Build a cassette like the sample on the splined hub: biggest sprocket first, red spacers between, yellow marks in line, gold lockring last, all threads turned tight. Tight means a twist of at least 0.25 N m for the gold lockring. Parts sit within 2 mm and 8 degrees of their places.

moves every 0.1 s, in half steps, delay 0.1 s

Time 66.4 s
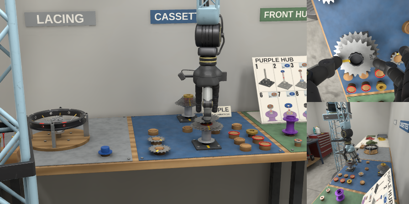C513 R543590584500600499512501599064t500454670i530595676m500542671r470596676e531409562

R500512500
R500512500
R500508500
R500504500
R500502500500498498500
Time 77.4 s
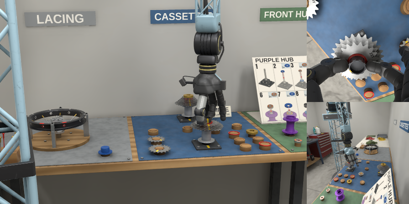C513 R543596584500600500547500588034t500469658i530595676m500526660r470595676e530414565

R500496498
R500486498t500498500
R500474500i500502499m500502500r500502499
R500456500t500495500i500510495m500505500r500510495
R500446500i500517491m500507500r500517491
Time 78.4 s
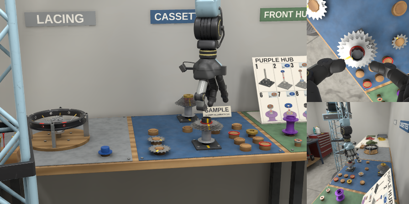C513 R542583584500600500547500588047t500464658i530620661m500534660r470622660e528402561

hold
hold
Rt500494508m500507507r500501499
Rt500477518m500524517
Rt500459519m500544518
Rt500453511m500547510
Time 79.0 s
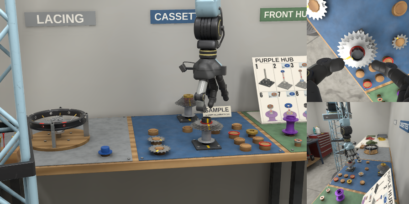C513 R542583584500600500547500588074t500452670i530624657m500549673r470624657e529402561

Rt500464502
Rm500515499
Rt500492498
Rm500501500
Rt500501500m500498500
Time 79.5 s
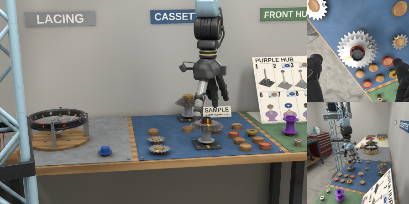C513 R542583584500600500547500588152t500408676i530624657m500591678r470624657e529402561

R496500497t500505500m500494500
R493500497t500508500m500492500
R487500493t500510500m500490500
R481500492500498500500t500510500m500490500
R474502489t500509499m500490499
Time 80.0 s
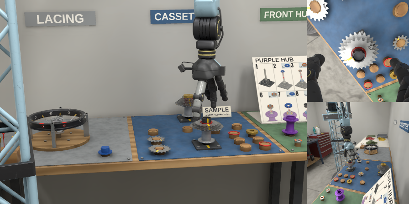C513 R541583583500600500547500588142t500416676i530624657m500582679r470624657e528401562

R466502485500498500500t500507499m500490499
R461504482500498500500t500506499m500489499
R455506481500496500500t500506500m500489500
R453514479t500507500m500489500
R451518479500498500500t500508500m500489500
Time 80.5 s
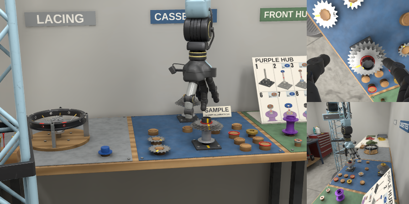C513 R532584579500600500545500589114t500427676i530624657m500565678r470624657e523401566

R451520479500498500500t500509500m500489500
R449520480500496500500t500509500m500488500
R451522481t500509500m500488501
R451522479498498500500t500509500m500495500
R451522479498496500500t500509500m500495500
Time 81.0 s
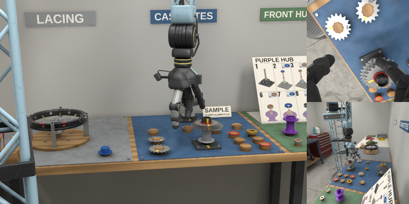C513 R518590574500600500542500591084t500439676i530624657m500546678r470624657e514406576

R451522479500496500500t500509500m500497500
R455524481t500509500
R457526482500498500500t500510500
R464526485t500502500m500495500r500499501
R470528488500498500500t500504500i500496503m500491499r500496504
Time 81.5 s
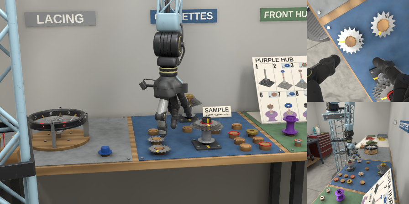C513 R506596569500600500540500592068t500452676i530624657m500543678r470624657e506413583

R478528490t500502500i500500499m500501500r500501500e480532519
R483524491500498500500t500504500i500501499m500503500r500501499e483530515
R489520494e490524510
R493518497t500502500r500501499e495522507
R496514499e497514506
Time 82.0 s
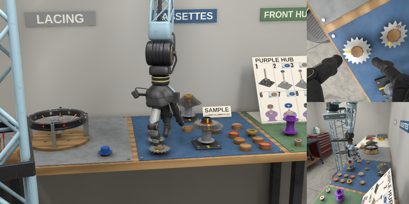C513 R501603567500600500539500592063t500455676i530625657m500542678r470621660e502420587

R496510499e497510504
R498504500e500502502
Rr500503497e500502500
hold
hold
